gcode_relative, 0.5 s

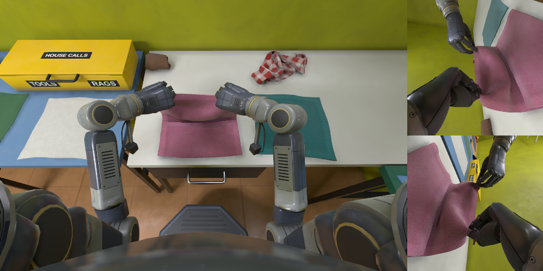R 486 -71 912, 71 4 -70, 17 96 22, 0, tips 13 37 124, 22 50 126, 2 50 127, -13 47 122, -27 49 109. L 484 118 918, 71 -3 -70, -15 97 -20, 0, tips 14 -46 123, 23 -53 127, 4 -44 123, -13 -47 122, -28 -49 109. Base. Head 0 62. Camera 98 0 1400, 47 0 -88, 0 -100 0

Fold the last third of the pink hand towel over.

T1 G91 G1 X-34.4 Y-0.2 Z-9.3 A0.0 B-5.4 C0.0 S0.1
T2 G91 G1 X-36.6 Y-0.1 Z-9.0 A0.5 B-5.2 C-0.1 S0.0
